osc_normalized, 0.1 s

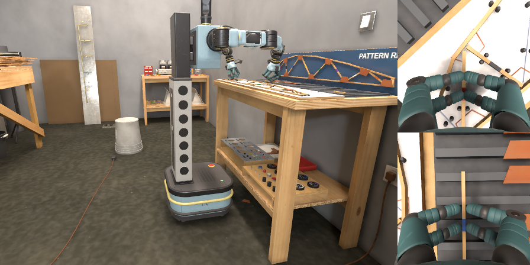R 549 86 867, 0 34 -94, 100 0 0, 7, tips 19 -12 110, 19 12 109, -19 11 109, -19 -11 109. L 375 306 867, 25 -22 -94, -67 -74 0, 0, tips 19 7 109, 19 -7 109, -19 -7 109, -19 7 109. Base. Camera -357 -1500 998, 23 93 -28, 97 -24 0

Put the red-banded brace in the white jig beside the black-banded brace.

[-0.002, -0.006, -0.009, 0.000, 0.000, 0.000, 0.87, 0.000, 0.000, 0.000, 0.000, 0.000, 0.000, 0.000, 0.000, 0.000, 0.000, 0.000, 0.000, 0.000, 0.000, 0.000, 0.000, 0.000, 0.000, 1.00, 0.000, 0.000, 0.000, 0.000, 0.000, 0.000, 0.000, 0.000, 0.000, 0.000, 0.000, 0.000, 0.000, 0.000, 0.000]
